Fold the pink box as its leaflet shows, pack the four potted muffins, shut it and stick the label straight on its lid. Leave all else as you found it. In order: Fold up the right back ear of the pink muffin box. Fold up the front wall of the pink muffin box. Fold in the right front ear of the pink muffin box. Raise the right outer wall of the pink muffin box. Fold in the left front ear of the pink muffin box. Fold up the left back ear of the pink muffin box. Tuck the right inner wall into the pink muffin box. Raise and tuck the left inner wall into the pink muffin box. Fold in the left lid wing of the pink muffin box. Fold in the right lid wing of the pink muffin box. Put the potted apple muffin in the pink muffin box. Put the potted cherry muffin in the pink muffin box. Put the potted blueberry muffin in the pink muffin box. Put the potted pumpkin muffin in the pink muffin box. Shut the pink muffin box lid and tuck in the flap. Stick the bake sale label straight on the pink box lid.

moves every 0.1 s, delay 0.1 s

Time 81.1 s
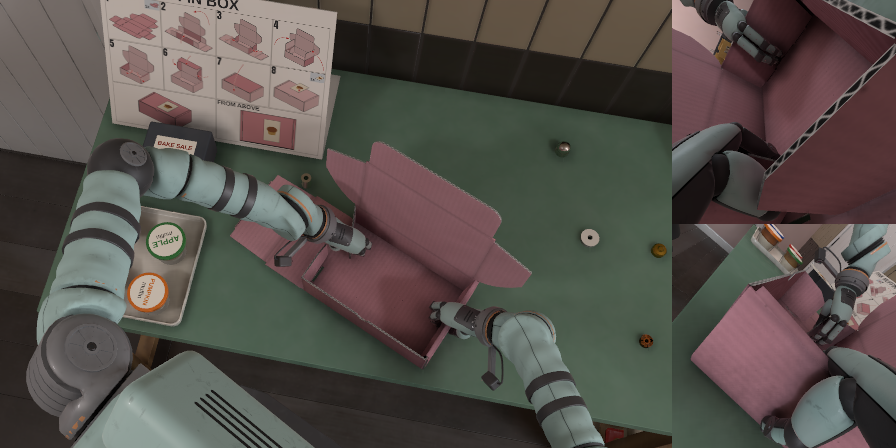C568 R545829333492599506420490559014t513527603i517553604m504554604e580762253 L504831371507597522403502525000t514465603i517455604m505456603e422744369

R502515499
R502516499i500500499
R502517499
hold
R502517499
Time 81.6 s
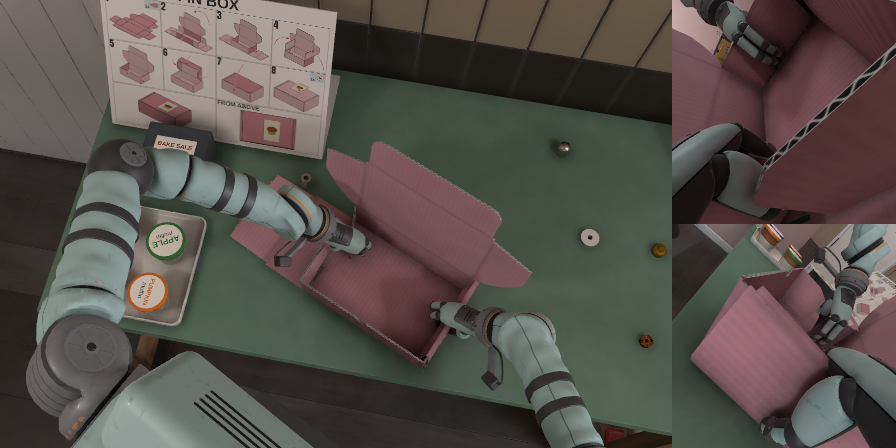C568 R545830334492599507420490559016t513526604i517554604m504555604e580762253 L504831371507597522403502525000t514465603i517455604m505456603e422744369

Ri500499500
hold
hold
R502517499
R503518499
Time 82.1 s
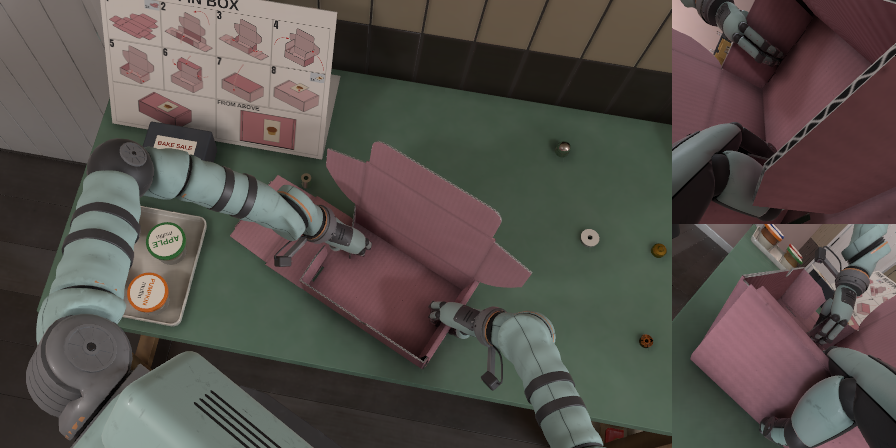C568 R545830334492599507420490559016t513526604i517554604m504555604e580763253 L504831371507597522403502525000t514465603i517455604m505456603e422744369

hold
hold
R503518498
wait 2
R502512499t501510497i500495499m500498500
R502506499t502519493i500490497m500495499
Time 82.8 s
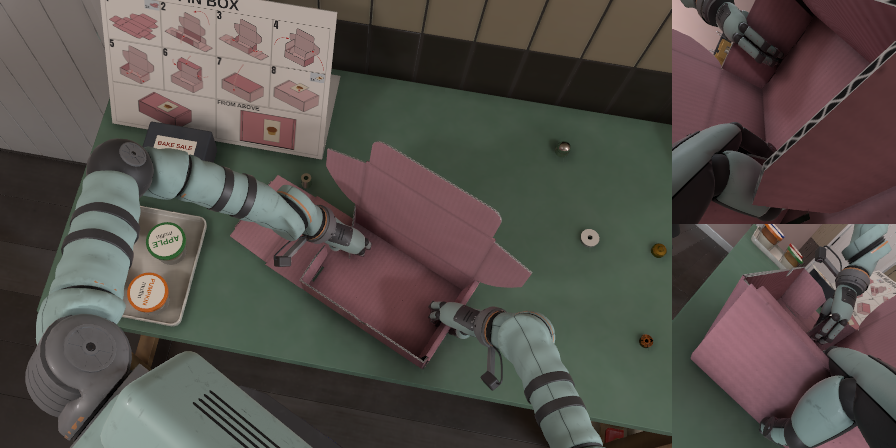C568 R545830334493600506420490559015t513527604i518554604m504555604e580762253 L504831371508597522403502525000t514465603i517455604m505456603e422744369

R501501500t503523490i499487495m500494498e502498499
R500497500t503524490i499487495m500493498
R499494501 L498512502
R499492502t503522491i500492498
Rt502516494i501499500m500501501 L498511502
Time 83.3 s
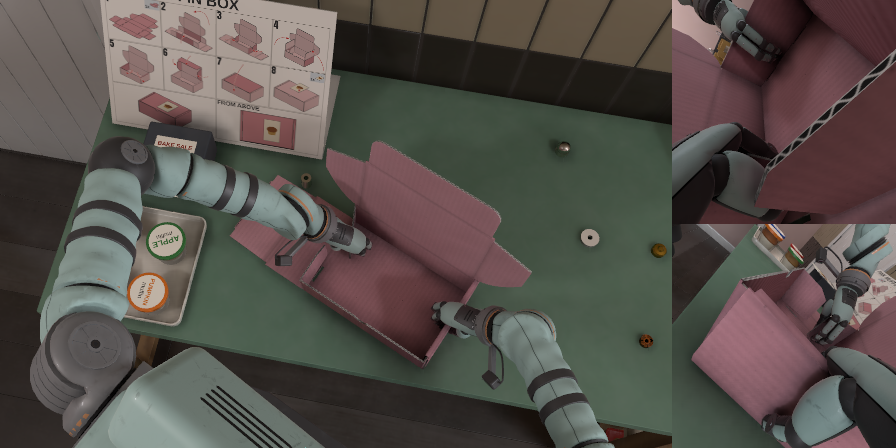C568 R545828333493600505420491559006t512529604i517546602m504548602e581760254 L504831371507597521403501525000t514466603i517456603m505457603e421744369

Rt501512496i501502501m500503501
R499499501t501509497i501504501m500503501
R499502500t501506498i500504501m500503501
R499505500t500504499i500503501m500503501
R499507501t500503499i500502501
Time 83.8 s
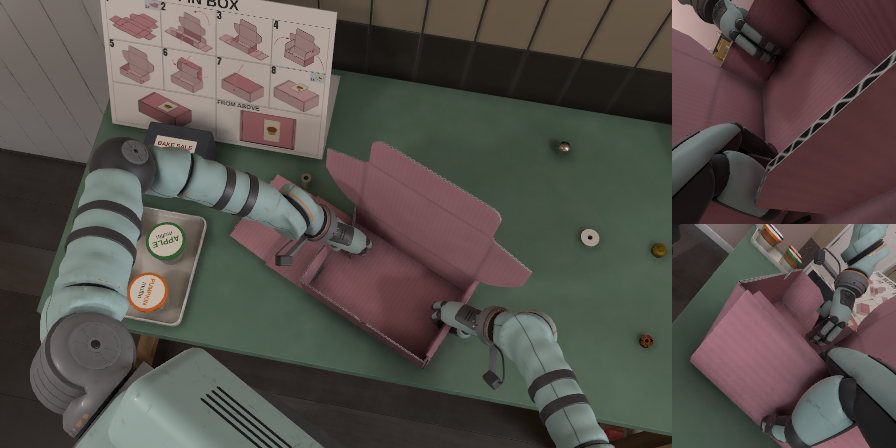C568 R546829333492599506420490559012t513528604i518551604m504552604e581761253 L504831371507597521403501525000t514465603i517456603m505457603e421744369

R499509500t500502500i500502501
R499510500
R500510500t500502500m500501501 L498512502
hold
Rt501502500
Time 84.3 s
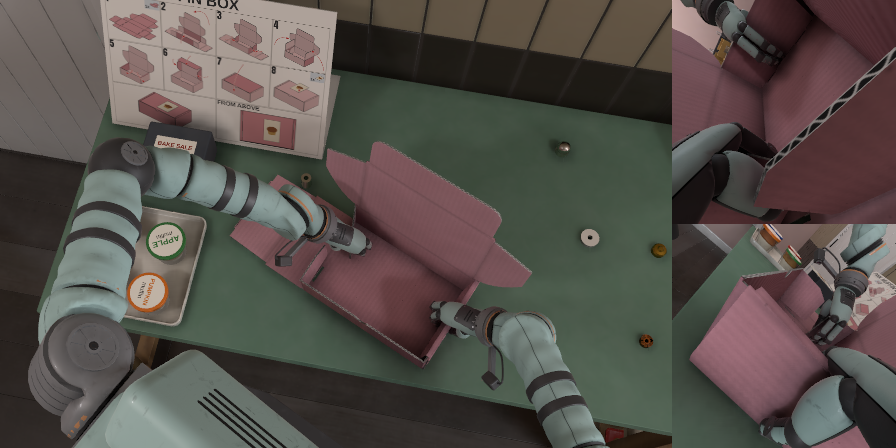C568 R545830334491599507420489559016t512526605i518553605m504554605e580762253 L504831371507597522403502525000t514465603i517456603m505456603e422744369

hold
Rt501505498i500499499m500499499
R501512499t501515495i500492497m500496498
R501514499t503526489i499485494m500492496
Rt504532484i499482492m500490496
hold
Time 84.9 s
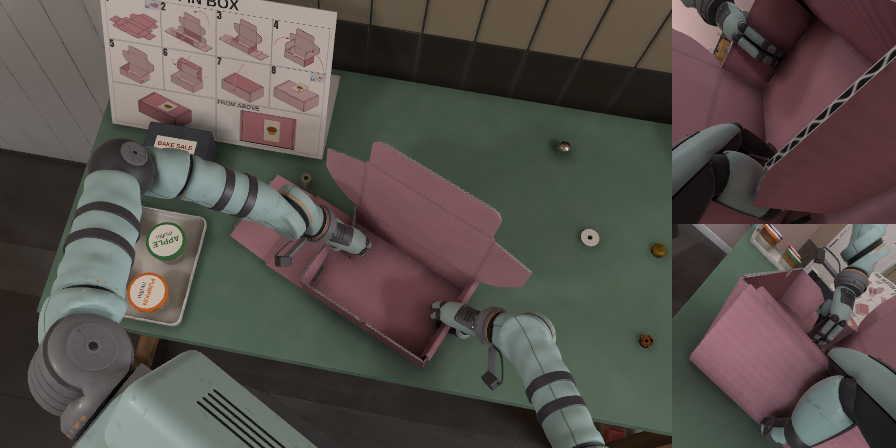C568 R545830334492599507420489559012t512527604i518550604m504551604e580762254 L504831371507597522403502525000t514465603i517455603m505456603e422744369

R502513499
R502513498 L499513502
hold
hold
hold
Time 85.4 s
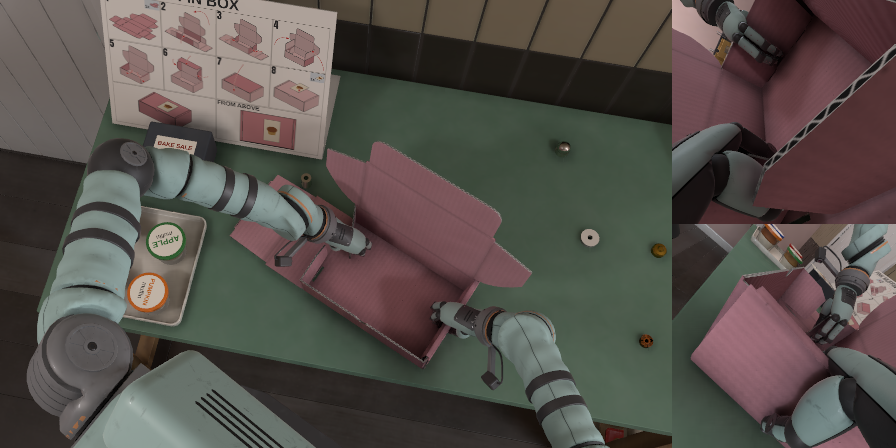C568 R545830334492600506420490559009t512528604i518549604m503550604e580762254 L504831371507597522403502525000t514465603i517456603m505456603e422744369

Rt505534482i499482492m500492496
R501512498t505534481i499481491m501491496
R501511498
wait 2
R501510499t505535480
R502509499t506536479i499481490
hold
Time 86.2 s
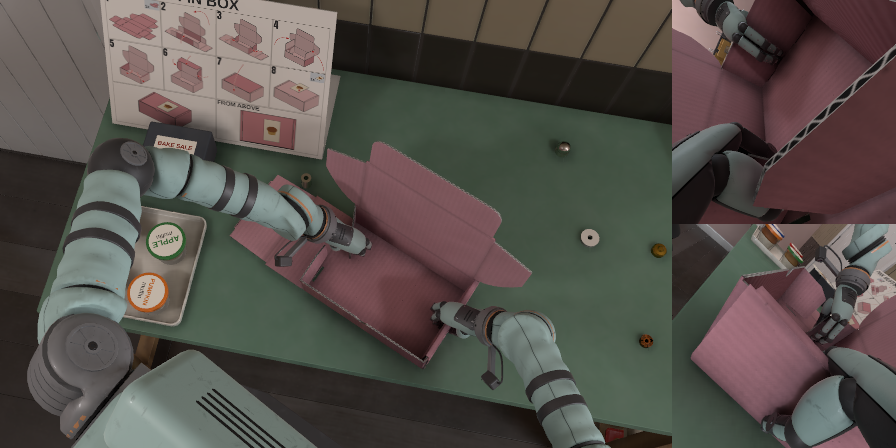C568 R545830334493600506420491559007t513529604i518548604m505549604e580762254 L504831371507597522403502525000t514465603i517456603m505456603e422744369

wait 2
Rt505533482i501484492
R501510499t504527487i501489495m499496498
R501511499t503520492i501494497m499499499
R501513498t502516494i501496498m499500499
R501515498t502513496i501498499m500501500
R502517498t501511497i500499500m500501501
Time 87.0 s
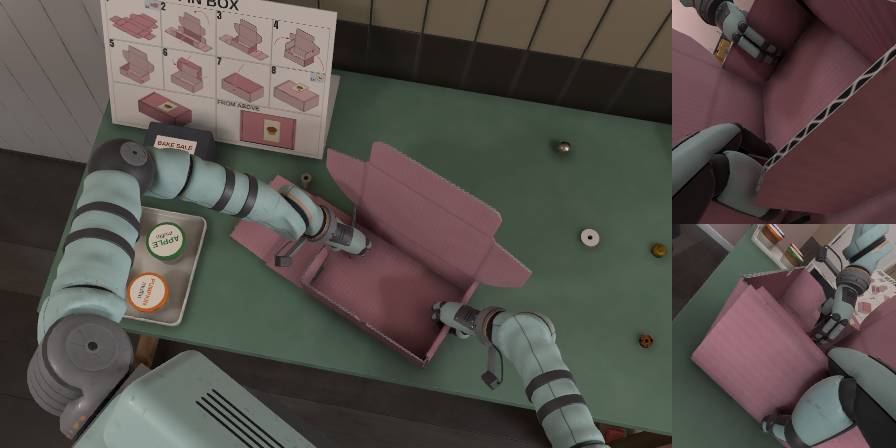C568 R545830334493600506420491560008t512528604i517547603m503549603e580762254 L504831371507597522403502525000t514465603i517456603m505456603e422744369

R502517498t501510497i501500500m500502501
Rt501509497
Ri500501500
R502517498t501508498m500501500
hold
Rt501507498
Ri500501500
hold
R502518498
hold
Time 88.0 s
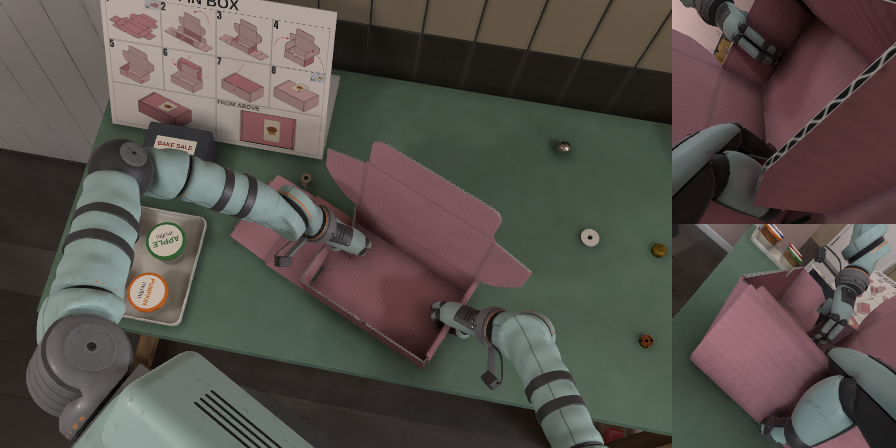C568 R545830334492599507420490560012t513526604i517550604m503551604e580762254 L504831371507597522403502525000t514465603i517456603m505456603e422744369

hold
R502501503500500500500
hold
hold
R500503500500500501500
hold
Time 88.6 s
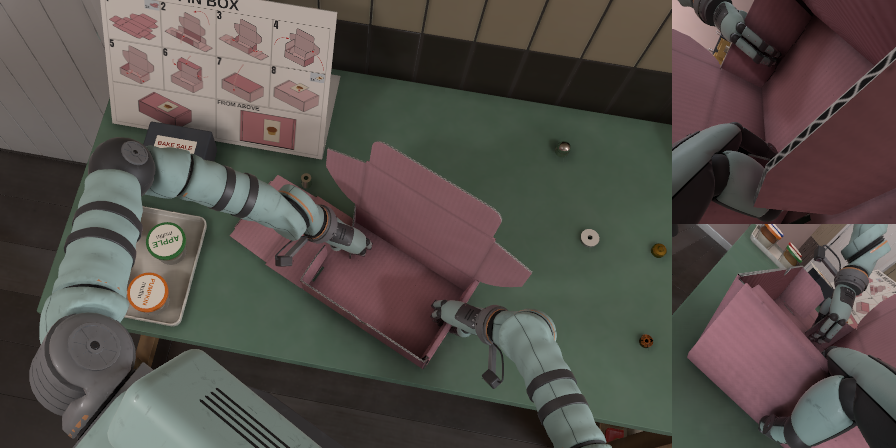C568 R546829334493600507420490560012t514527604i517550604m503552604e580762254 L504831371507597522403501525000t514466603i517456603m505457603e421744369

R500504501 L498513502
R500510499
R501517497500499501500
R501518497
hold
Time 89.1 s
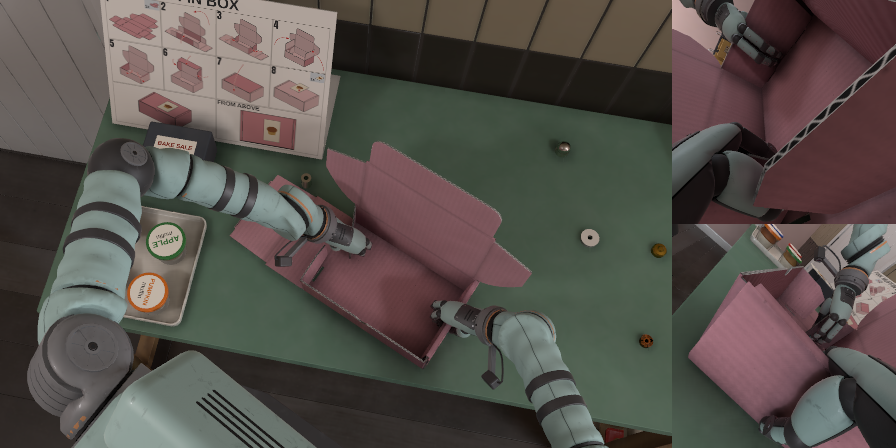C568 R546830334492599507420490559012t513526604i517550604m503552604e580762254 L504831371507597522403502525000t514465603i517456603m505456603e422744369

R502518497
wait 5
R502519497
hold
hold
R502514497t501515495i500494498m500498499
R501509497t503527489i499487495m500494497
R501506498t505534483i499481492m501490496
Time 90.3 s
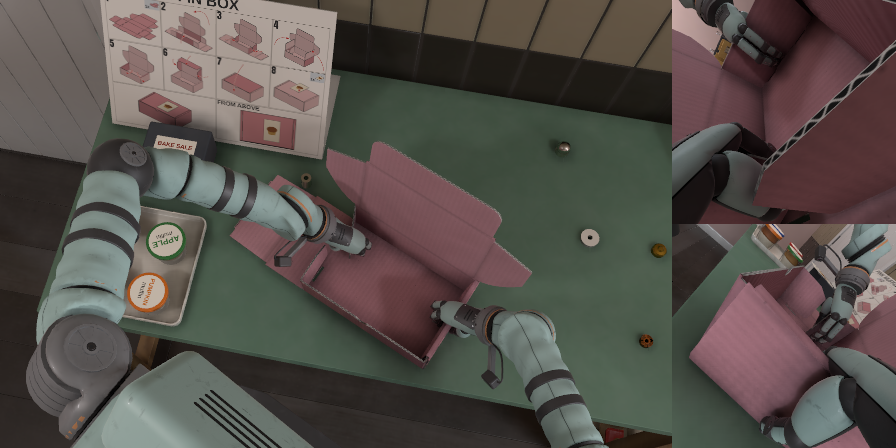C568 R546830334493600506420491559012t513527604i517550604m503552604e580762254 L504831371508597522403502525000t514465603i517456603m505456603e422744369

R501503498t505533482
R500501499500500501500t505534482
R500499499500500501500t505533481
R499498499500499500500 L498512502
R499498499
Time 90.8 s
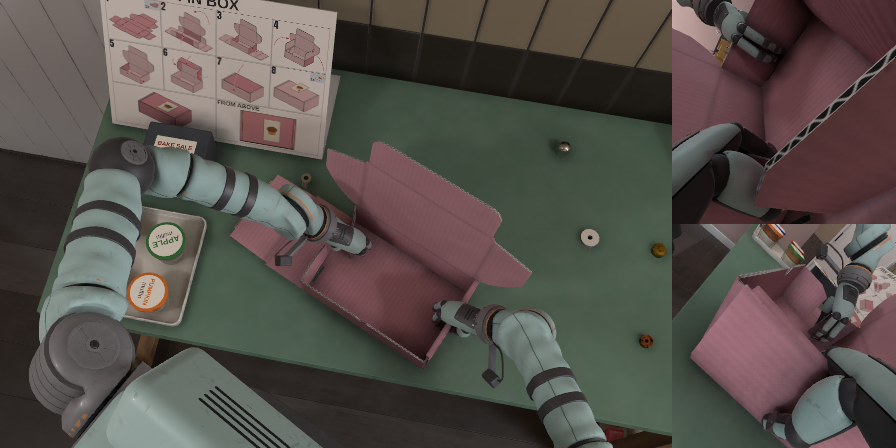C568 R546829334495600504420493560004t513530604i520546603m504547603e581761254 L504831371507597521403501525000t514466603i517456603m505457603e421744369

R499497499500500501500
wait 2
L498512502
R500499500i496484491
hold
Rt505530484i497486493m499495498
R500500499502500503500t504526487i497488494m499497499
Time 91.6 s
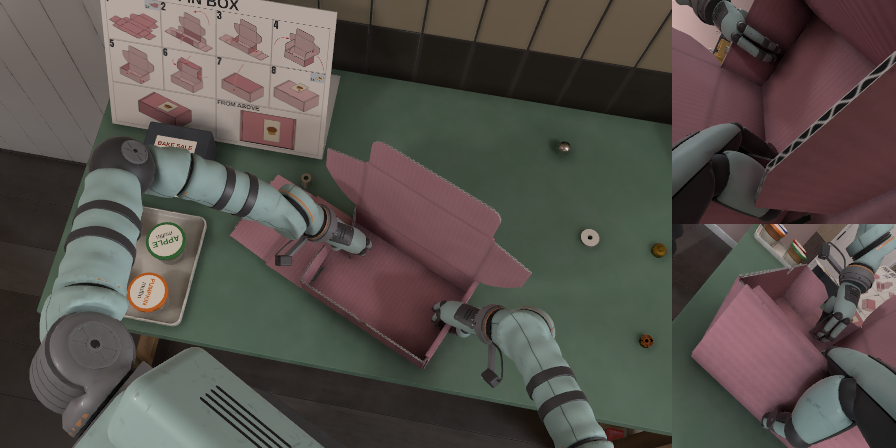C568 R546829334495600504420494559004t513531604i520546603m504547603e581760254 L504831371507597521403501525000t514466603i517456603m505457603e421744369

R501502499503500504500t504524489i497490495m499498499
R502504498t503522490i496491495
R502508498t503521491i498492497m500499500
R502511498t503520492i499493497
R502513498t501519492i499494497m500499499
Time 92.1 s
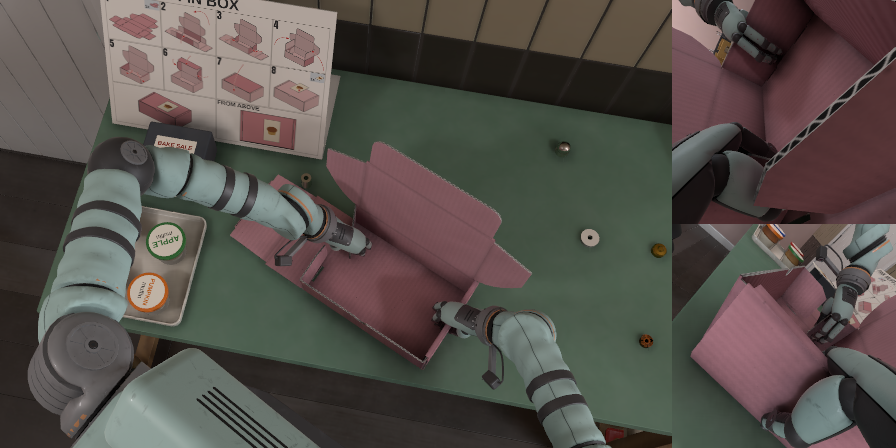C568 R546829334494600506420491560005t514530604i518546603m503548603e580762253 L504831371507597521403502525000t514465603i517456603m505456603e422744369

R503514498i500494497
R503515498t501518493i499495498
L499513502
hold
Rt502517493
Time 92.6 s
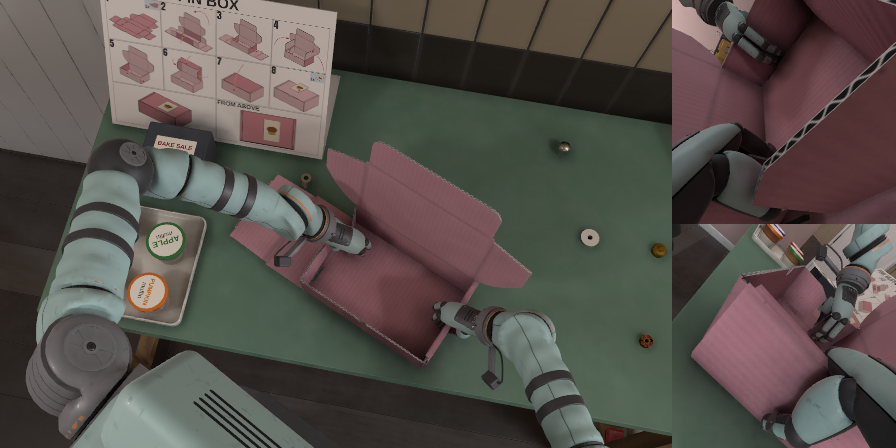C568 R546830334494600506420492560005t513529604i518546603m504547603e580762254 L504831371508597522403502525000t514465603i517456603m505456603e422744369

hold
Rt502521491i500493497
R503515498t503526488i500490495m501496499
R502516498i500489495
R502517498t503528487i499488495m501495499
Rm500495498
R503518498
hold
R503518498
hold
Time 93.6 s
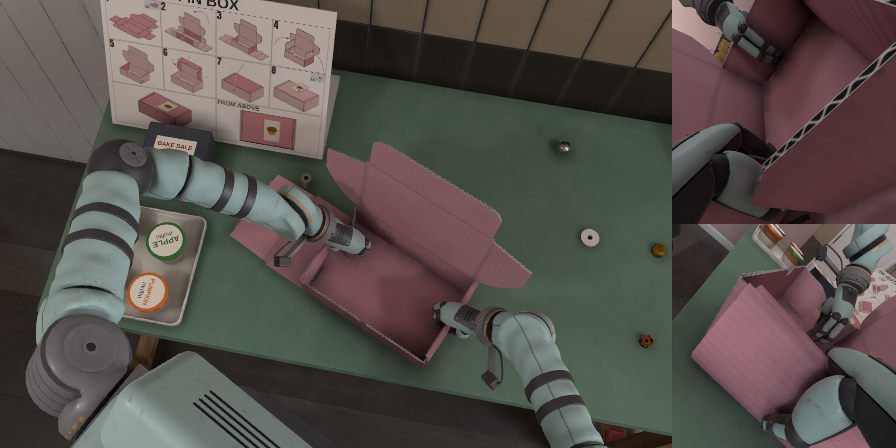C568 R546830334493600505420491560004t512529604i515545603m504546603e580762254 L504831371508597522403502525000t514465603i517456603m505456603e422744369

hold
Rt503523491i502492497m500498499
R502517498t502519493i502495498m500499500
Rt502515495i501497499m500501500
Rt501513495i500498499
Rt501512497i500499500m500501501
Rt501511497i500499500m500501501
Rt501510497i500501500
